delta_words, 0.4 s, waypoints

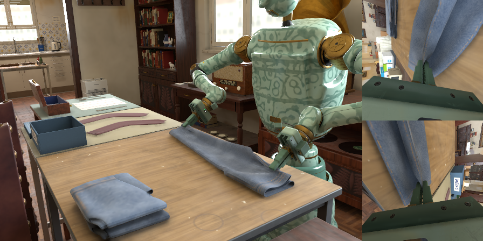R 6 406 1375, -71 57 -42, -48 -82 -30, 4. L 265 406 889, -70 57 -43, 49 82 28, 4. Base. Camera 443, -1 27 96, 100 4 0

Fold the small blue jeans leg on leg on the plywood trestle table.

R right 0 tipaway 0 close 3 L left 1 up 1 away 1 tipaway 0 close 4 B500500500
